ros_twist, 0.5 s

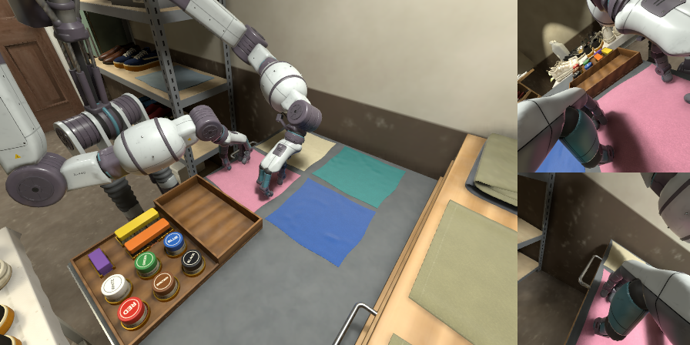R 333 201 20, 0 0 -100, 25 97 0, 44, tips 21 25 153, 30 90 154, 6 89 154. L 522 156 20, 1 0 -100, 25 97 0, 44, tips 21 -25 153, 30 -90 154, 6 -89 154. Base. Camera 804 -412 606, -39 66 -64, 87 50 -2

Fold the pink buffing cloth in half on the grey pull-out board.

right_twist: {linear: {x: -0.001, y: 0.000, z: 0.002}, angular: {x: 0.00, y: 0.00, z: 0.00}}
right_gripper: {position: 0.032}
right_thumb: {thumb_x: 0.000, thumb_y: 0.005, thumb_z: 0.000}
right_index: {index_x: 0.000, index_y: 0.002, index_z: 0.001}
right_middle: {middle_x: 0.000, middle_y: -0.010, middle_z: 0.000}
left_twist: {linear: {x: 0.000, y: 0.000, z: 0.001}, angular: {x: 0.00, y: 0.00, z: 0.00}}
left_gripper: {position: 0.021}
left_thumb: {thumb_x: 0.000, thumb_y: -0.003, thumb_z: 0.001}
left_index: {index_x: 0.000, index_y: 0.005, index_z: 0.001}
left_middle: {middle_x: 0.000, middle_y: 0.012, middle_z: 0.002}
cmd_vel: {linear: {x: 0.000, y: 0.000}, angular: {z: 0.000}}
